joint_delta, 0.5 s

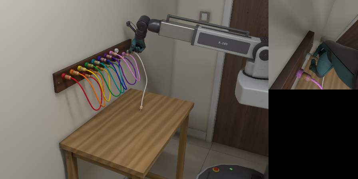R joints -6 98 163 -22 -79 110, 782 23 272, 44 30 -85, -1 -94 -34, 0, tips 15 37 105, 19 59 103, 7 32 69, -8 29 63, -17 31 56. Torso joints 703. Base. Camera 92 1529 784, 37 -83 -42, -91 -41 1

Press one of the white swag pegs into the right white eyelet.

R500502495501498498500t507530471i507472473m500500500r500500499l501500500 B500500500
